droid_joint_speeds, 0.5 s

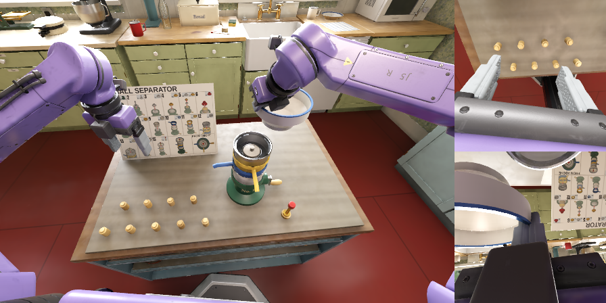R joints 124 36 80 103 70 82 22, 552 -57 347, 52 22 -82, -40 92 -2, 5. L joints 98 67 107 114 -22 -141 -81, 430 281 284, 0 -1 -100, -11 -99 1, 80. Torso joints 660. Base. Camera 128 5 642, 65 4 -76, 6 -100 0

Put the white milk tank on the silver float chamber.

[0.13, -0.24, 0.12, 0.27, -0.03, 0.12, 0.50, 1.00, 0.01, 0.01, -0.01, 0.00, 0.00, 0.00, -0.02, 0.15, 0.000, 0.000, 0.000, 0.000]
